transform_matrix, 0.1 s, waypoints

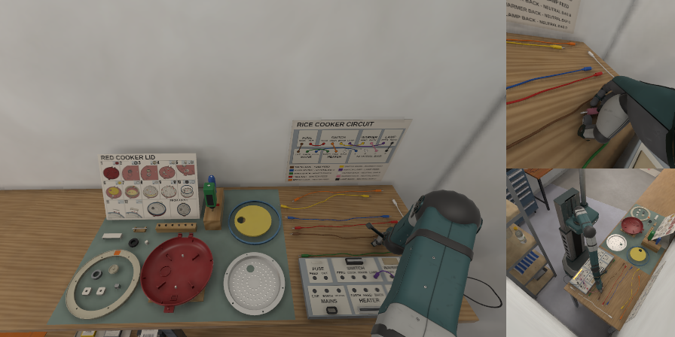R 612 -284 2, 24 19 -95, 62 -79 0, 12, tips 17 28 107, 17 67 108, 6 44 73. Base. Camera 24 181 883, 74 8 -66, 10 -99 0
matrix: 0.751 0.616 0.239 0.612 0.586 -0.788 0.189 -0.284 0.305 -0.002 -0.952 0.002; gripper: 0.012; thumb: 0.017 0.028 0.107; index: 0.017 0.067 0.108; middle: 0.006 0.044 0.073
base: 0.000 0.000 0.000

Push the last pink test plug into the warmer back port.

matrix: 0.752 0.615 0.237 0.609 0.585 -0.789 0.189 -0.285 0.304 -0.003 -0.953 0.016; thumb: 0.016 0.027 0.107; index: 0.017 0.066 0.108
base: 0.000 0.000 0.001
